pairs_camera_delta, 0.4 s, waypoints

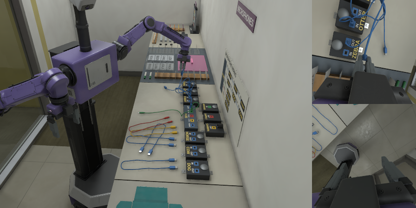R -360 93 1003, 0 84 54, -53 46 -71, 94. L 198 -252 1902, -11 97 23, -99 -10 -6, 11. Base. Camera 951, 0 -84 -54

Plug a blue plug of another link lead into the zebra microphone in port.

R: position x=+1 y=+0 z=+0 rotation rx=+0.0 ry=-0.1 rz=+0.1 | L: position x=+43 y=+19 z=+24 rotation rx=-10.2 ry=+5.7 rz=-3.2 grip=-11 | base forward=+0 left=+0 turn_left=+0.0
